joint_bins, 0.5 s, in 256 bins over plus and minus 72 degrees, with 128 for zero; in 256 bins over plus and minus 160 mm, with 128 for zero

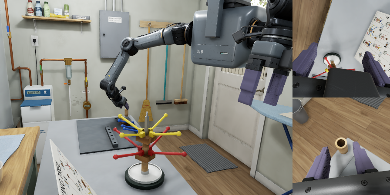R joints 66 65 -131 69 -73 -1 76, 129 -668 80, -67 -30 -68, -40 92 0, 46. L joints 135 55 -137 94 -72 24 -155, 521 413 434, 12 -9 -99, 98 -15 13, 94. Torso joints 780. Base. Camera 1037 610 550, -64 -73 -24, -76 65 4

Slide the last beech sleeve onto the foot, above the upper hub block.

109 126 138 118 137 127 123 126 128 128 128 128 128 128 128 255 129 128 128 128
